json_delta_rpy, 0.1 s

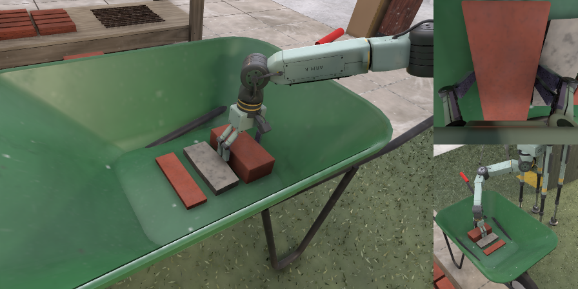R 752 21 369, 0 0 -100, 0 100 0, 111. Camera 267 472 936, 61 -46 -65, -53 -84 9

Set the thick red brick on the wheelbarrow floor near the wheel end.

{"arm": {"rotation": {"roll": 0.0, "pitch": 0.1, "yaw": -0.2}}}
